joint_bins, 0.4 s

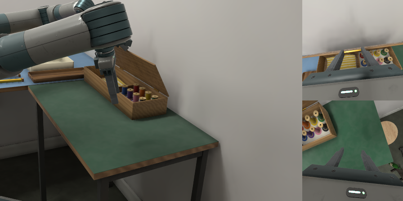R joints 126 50 -118 132 -88 73 -71, 512 -243 924, 26 0 -97, -49 -86 -13, 71. L joints 92 32 -74 112 52 -94 73, 721 118 1017, 73 -1 -69, -1 -100 0, 70. Torso joints 569. Base. Camera -29 -1289 1382, 52 77 -37, 84 -53 8

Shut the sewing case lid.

128 128 128 128 129 128 128 141 121 134 119 160 107 122 151 129 127 128 128 128
